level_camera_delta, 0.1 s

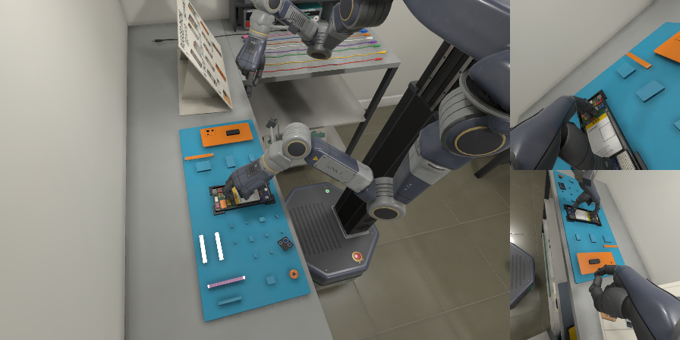R 33 588 778, 10 98 16, -50 19 -85, 0, tips 33 78 94, 28 109 121, 5 40 64, -10 37 59, -22 38 55. L 9 687 407, 1 100 0, 97 -1 25, 75, tips 15 -1 124, 24 -91 125, 6 -92 125, -10 -43 56, -22 -42 51. Base. Camera 1518, 4 82 57, 100 -5 0

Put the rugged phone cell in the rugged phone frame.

R500500500t500500500m500499500r500500500l500500501 L500488500500500500501t500499500i500499500m500500500r500501503l501502502
